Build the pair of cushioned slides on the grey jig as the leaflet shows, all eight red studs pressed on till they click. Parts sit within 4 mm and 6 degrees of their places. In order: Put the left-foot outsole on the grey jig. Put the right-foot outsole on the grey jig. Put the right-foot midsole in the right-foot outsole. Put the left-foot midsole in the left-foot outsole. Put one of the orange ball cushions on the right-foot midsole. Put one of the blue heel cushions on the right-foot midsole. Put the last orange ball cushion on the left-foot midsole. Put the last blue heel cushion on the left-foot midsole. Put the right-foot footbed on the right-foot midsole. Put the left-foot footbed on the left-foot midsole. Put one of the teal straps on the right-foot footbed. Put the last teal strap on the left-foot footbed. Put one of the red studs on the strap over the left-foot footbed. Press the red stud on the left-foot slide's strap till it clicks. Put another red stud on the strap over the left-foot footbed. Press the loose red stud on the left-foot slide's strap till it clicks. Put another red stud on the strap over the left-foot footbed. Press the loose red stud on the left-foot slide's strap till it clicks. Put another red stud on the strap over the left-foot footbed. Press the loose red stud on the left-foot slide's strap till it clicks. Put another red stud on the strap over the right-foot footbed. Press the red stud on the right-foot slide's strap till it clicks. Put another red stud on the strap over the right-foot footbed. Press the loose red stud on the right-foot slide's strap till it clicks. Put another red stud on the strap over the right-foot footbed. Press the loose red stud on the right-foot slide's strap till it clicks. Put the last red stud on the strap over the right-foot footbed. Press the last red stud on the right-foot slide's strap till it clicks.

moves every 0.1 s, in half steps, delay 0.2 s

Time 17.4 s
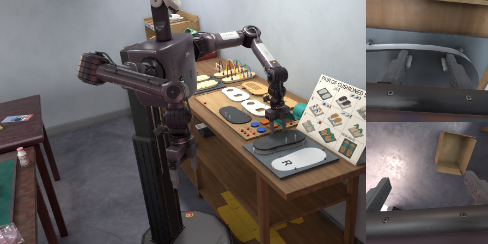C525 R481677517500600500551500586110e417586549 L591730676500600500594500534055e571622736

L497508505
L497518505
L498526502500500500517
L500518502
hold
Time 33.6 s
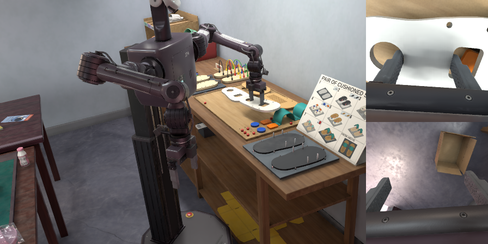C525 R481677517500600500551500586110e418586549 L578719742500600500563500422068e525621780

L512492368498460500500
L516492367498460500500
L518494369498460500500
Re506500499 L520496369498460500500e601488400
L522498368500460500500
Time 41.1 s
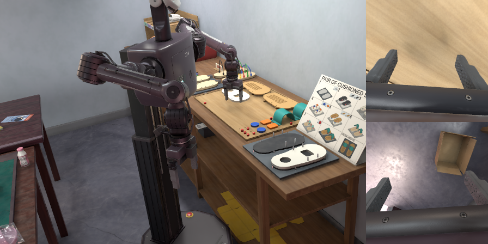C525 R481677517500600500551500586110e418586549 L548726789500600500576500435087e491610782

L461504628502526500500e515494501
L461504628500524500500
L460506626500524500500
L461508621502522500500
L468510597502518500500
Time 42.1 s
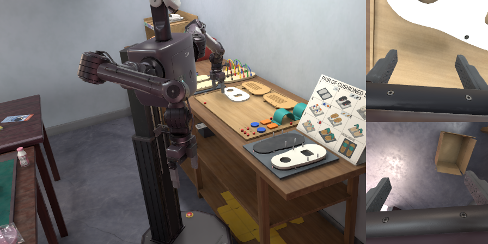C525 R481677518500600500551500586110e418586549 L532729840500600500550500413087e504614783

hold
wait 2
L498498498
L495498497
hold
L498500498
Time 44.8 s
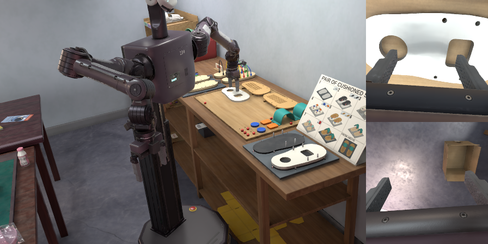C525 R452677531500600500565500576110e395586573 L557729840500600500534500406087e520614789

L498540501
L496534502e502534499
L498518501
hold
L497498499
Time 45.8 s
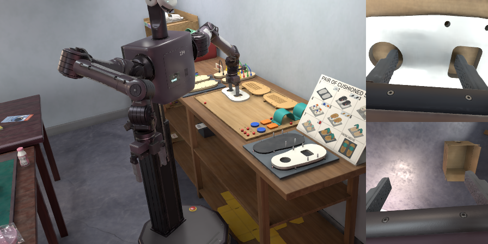C525 R452677531500600500565500576110e395586573 L557738840500600500534500406070e521622789

hold
hold
L498500501500500500490
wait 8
L499478492500498500500
L499456477500494500500
L504450442500486500500
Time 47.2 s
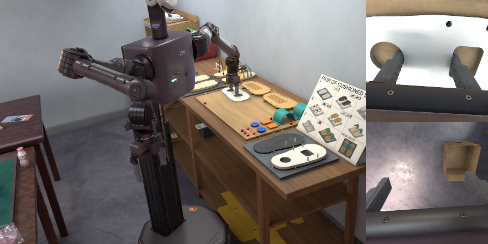C525 R452677531500600500565500576110e395586573 L557736839500600500535500406068e521620789

L512452407500476500500
L516460385500472500500e445468503
L517470377497470499500
L519480373497470499500
L518484374498468501500
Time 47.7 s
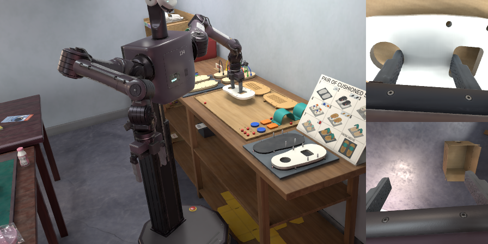C525 R452677531500600500565500576110e395586573 L561725814500600501554501416068e507609790

L518486374498468501500e486516502
L518488374498468501500
L518490374498468501500
L518490374500468500500
L517492372499468498500e543524500
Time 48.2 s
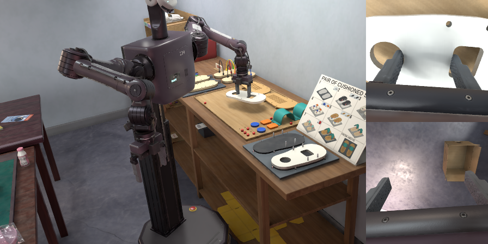C525 R452677531500600500565500576110e395586573 L566721779500600500577500436068e505612791

L518494374497468499500e555532497
L518494374498468501500e574530491
L518494374498468501500e586526484
L518494374500468500500e602520474
L518496374500468500500e613514460
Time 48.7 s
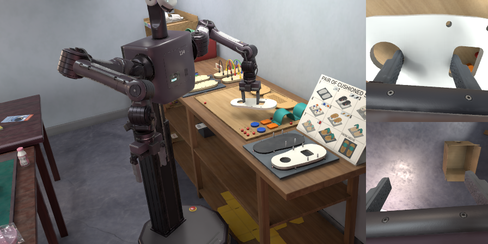C525 R452677531500600500565500576110e395586573 L572719740500600500594500465068e523619789

L518498374498468501500e618508445
L518498374498468501500
L518498374500468500500
L517498372499466498500
L518500374497466499500
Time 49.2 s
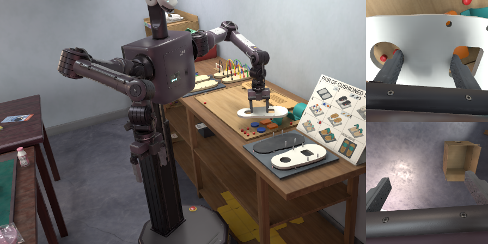C525 R452677531500600500565500576110e395586573 L577719709500600501600500491068e555621772

L518500374498468501500e584494383
L518502374500468500500
L518504376499468498500
L514508386497472499500
L511510405498476501500
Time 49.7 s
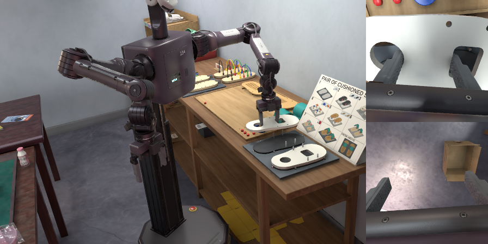C525 R452677530500600500565500576110e395586573 L583720670500600500597500525068e576620740

L507520443500484500500
L502530478
L501520497
L502506504
hold
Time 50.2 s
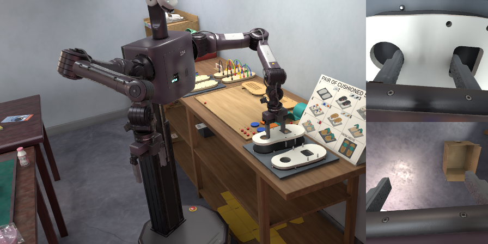C525 R452677530500600500565500576110e395586573 L584726659500600501594500534068e579624725

hold
hold
hold
L500498504
hold
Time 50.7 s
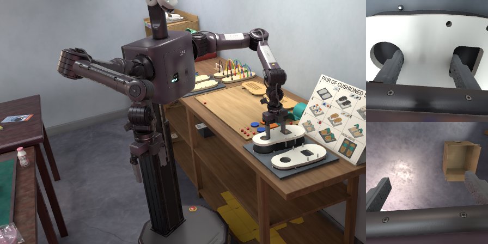C525 R452677530500600500565500576110e395586573 L584726659500600500594500534068e579624725

hold
hold
L499502503
L500506504499498498500
L500510504
L499518503
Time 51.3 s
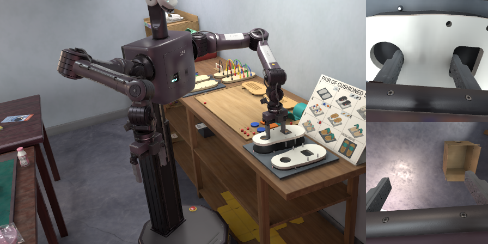C525 R452677531500600500565500576110e395586573 L584726659500600500594500534068e579624725

L501534502e501508482
L499544503
L501528502
hold
L499500503
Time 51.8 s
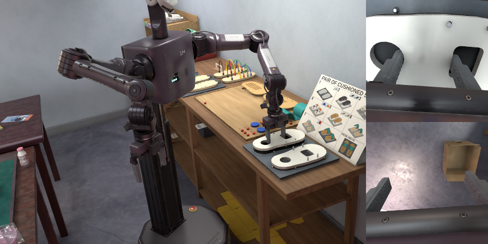C525 R452677530500600500565500576110e395586573 L584734659501600500594499535068e579627723

hold
L499500503500500500514
hold
hold
hold
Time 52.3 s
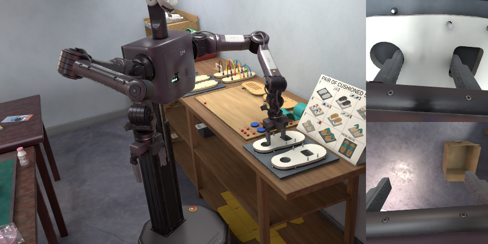C525 R452677531500600500565500576110e395586573 L585734659500600500594500535068e579627723

hold
hold
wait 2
L500476504500504500500
L501458513500512500472
L503460533500528500500
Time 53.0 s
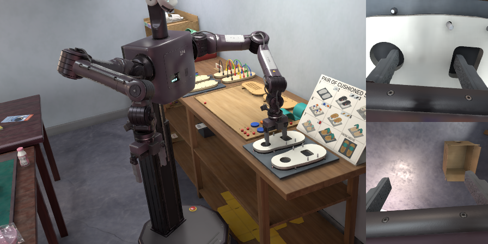C525 R452677531500600500565500576110e395586573 L584734660500600500594500534082e579626724

L505470554500544500500
L508480568500558500500
L511486573500564500500
L511490575500566500500
L509494574500568500500
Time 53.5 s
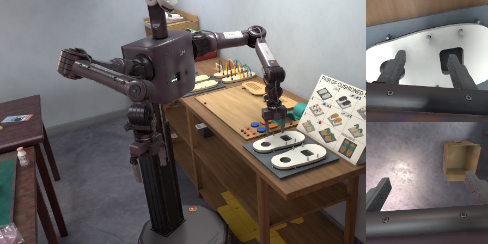C525 R452677531500600500565500576110e395586573 L586725672500600500600500496054e576621739

L509496574500568500500e477490555
L510498576500568500500e474490554
L509500574500568500500
L509504574500568500500
L508508572502566499500
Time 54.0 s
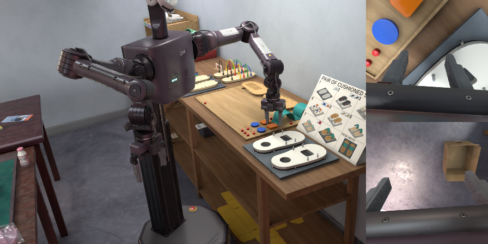C525 R452677531500600500565500576110e395586573 L589724692500600500578500437054e568619756

L508514566502560499500
L504520548500542500500
L503524529500524500500
L501514513500512500500
L499504503
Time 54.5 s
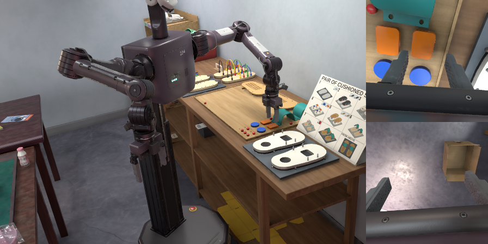C525 R452677531500600500565500576110e395586573 L591728708500600500537500407054e562620765

hold
hold
hold
hold
L498514501
L498530501
